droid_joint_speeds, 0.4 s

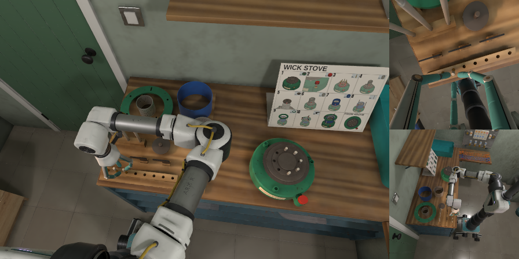R joints 77 22 -91 110 -104 89 45, 358 39 958, 0 0 -100, -73 -68 0, 22, tips 0 -17 200, 15 9 200, -15 8 199. Torso joints 462. Base. Camera 109 -331 1893, 44 10 -89, 14 -99 -4

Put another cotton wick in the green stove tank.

[-0.07, 0.00, -0.06, -0.07, -0.09, -0.07, -0.05, 0.88, 0.000, 0.000, 0.000, 0.000, 0.000, 0.000, 0.000, 0.000, 0.000, 0.000, 0.000, 0.000, 0.000]
